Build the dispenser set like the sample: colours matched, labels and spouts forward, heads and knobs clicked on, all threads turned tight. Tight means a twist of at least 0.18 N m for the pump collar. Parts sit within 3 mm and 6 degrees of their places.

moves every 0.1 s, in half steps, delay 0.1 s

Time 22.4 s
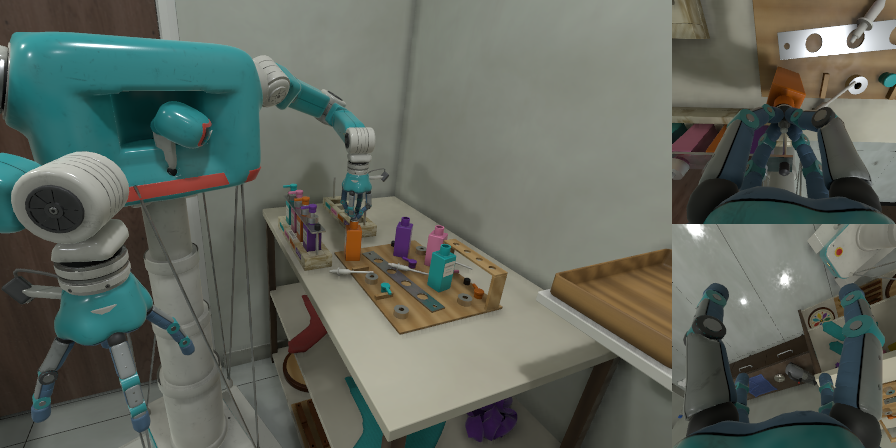C523 R446580328500600500575500566126t500427623i572500623m500572623r428500623e373520323 L521597495500600503592501461007t500511622i510500623m500490623r490500623e498529561

hold
hold
Lt500493496i489500494m500510495r511500494
Lt500498499i496500498m500504498r504500498
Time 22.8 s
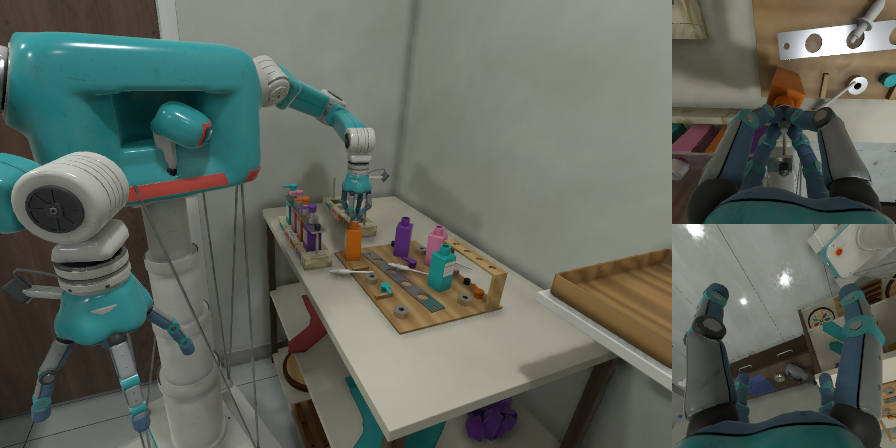C523 R446580328500600500575500566126t500427623i572500623m500572623r428500623e373520323 L521597495500600503592501461007t500511622i510500623m500490623r490500623e498529561

Lt500501500i501500500m500499500r499500500
Lt500502500i502500500m500498500r498500500
Lt500503500i503500500m500497500r497500500
Lt500504500i504500500m500496500r496500500
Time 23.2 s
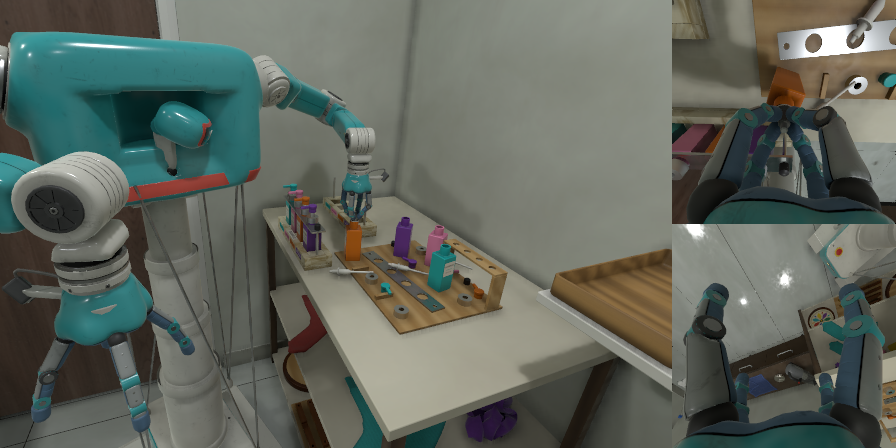C523 R446580328500600500575500566126t500427623i572500623m500572623r428500623e373520323 L521597495500600503592501461012t500513623i512500623m500488623r488500623e498529561

Lt500512500i513500500m500487500r487500500
Lt500512500i513500500m500487500r487500500
L500504500498500500500
L500510500
